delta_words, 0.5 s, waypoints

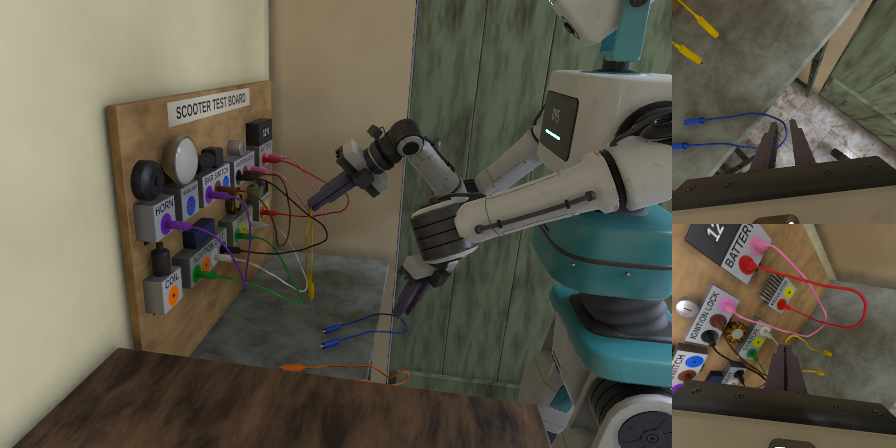R -38 330 1098, -74 64 21, 67 68 30, 2. L 176 566 1038, -29 92 27, 78 7 62, 22. Base. Camera 1320, 1 33 95, 100 -3 0

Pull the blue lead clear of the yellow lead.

R near 1 close 2 L up 25 cw 1 B500500500
